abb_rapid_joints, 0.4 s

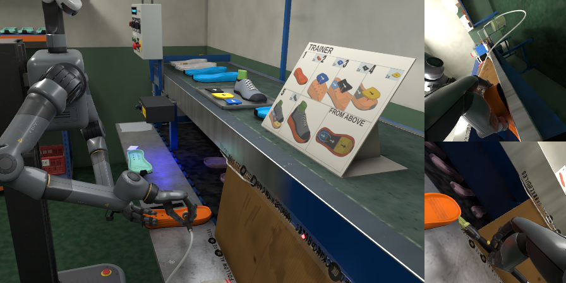R joints -42 42 -8 115 -41 -18 63, 399 -391 107, 39 -26 -88, 92 11 38, 11, tips 17 33 123, 25 62 124, 6 60 124, -13 57 121. L joints 15 7 -90 62 -102 -49 54, 323 -203 32, 98 -13 -16, 11 99 -11, 83, tips 21 -16 124, 29 -103 124, 6 -127 120, -20 -123 114. Torso joints 658. Base. Camera 121 -1433 751, 31 89 -33, 95 -32 2
T_ROB_R: MoveAbsJ [-41.8,41.7,-7.6,115.3,-41.5,-18.3,63.3], vmax, fine, tool0;
T_ROB_R: g_MoveTo 11.4;
T_ROB_R: Set_thumb [17.3,33.4,123.0];
T_ROB_R: Set_index [24.9,62.4,124.5];
T_ROB_R: Set_middle [5.6,60.1,124.3];
T_ROB_R: Set_ring [-13.5,57.0,120.7];
T_ROB_L: MoveAbsJ [14.7,6.6,-90.5,62.0,-102.4,-48.6,54.3], vmax, fine, tool0;
T_ROB_L: g_MoveTo 83.0;
T_ROB_L: Set_thumb [20.9,-15.6,124.3];
T_ROB_L: Set_index [28.8,-103.3,123.8];
T_ROB_L: Set_middle [5.6,-127.0,119.8];
T_ROB_L: Set_ring [-19.6,-122.9,114.1];
Set_torso [658.3];
Set_base [0.0,0.0,0.0];

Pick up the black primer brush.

T_ROB_R: MoveAbsJ [-42.4,27.4,2.7,110.5,-56.4,4.5,53.8], vmax, fine, tool0;
T_ROB_R: g_MoveTo 0.3;
T_ROB_R: Set_thumb [22.1,70.4,104.9];
T_ROB_R: Set_index [22.9,40.7,115.4];
T_ROB_R: Set_middle [5.6,49.0,119.1];
T_ROB_R: Set_ring [-12.5,50.7,118.0];
T_ROB_L: MoveAbsJ [17.8,6.1,-92.6,61.3,-103.8,-45.6,57.6], vmax, fine, tool0;
T_ROB_L: g_MoveTo 68.5;
T_ROB_L: Set_thumb [25.6,-48.6,115.5];
T_ROB_L: Set_index [26.1,-77.1,127.6];
T_ROB_L: Set_middle [5.6,-126.6,119.8];
T_ROB_L: Set_ring [-20.0,-123.0,114.0];
